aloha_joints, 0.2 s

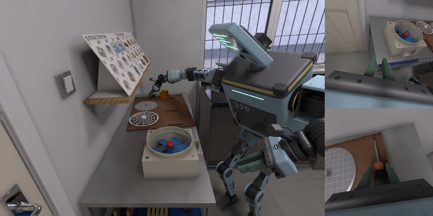R joints 144 103 -128 43 -54 43 -46, 278 -918 34, 57 -31 -76, -48 -88 0, 39. L joints 111 73 -69 116 -78 53 -10, 532 250 225, 47 -60 -65, -79 -62 0, 19. Torso joints 370. Base. Camera 910 456 606, -44 -79 -43, -86 51 -6
[1.942, 1.268, -1.213, 2.031, -1.370, 0.926, -0.178, 0.17, 2.512, 1.804, -2.233, 0.759, -0.950, 0.754, -0.800, 0.35, 0.370, 0.000, 0.000, 0.000]

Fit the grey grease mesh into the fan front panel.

[1.941, 1.268, -1.213, 2.031, -1.370, 0.925, -0.178, 0.17, 2.409, 1.833, -2.035, 0.830, -1.075, 0.798, -0.712, 0.35, 0.370, 0.000, 0.000, 0.000]
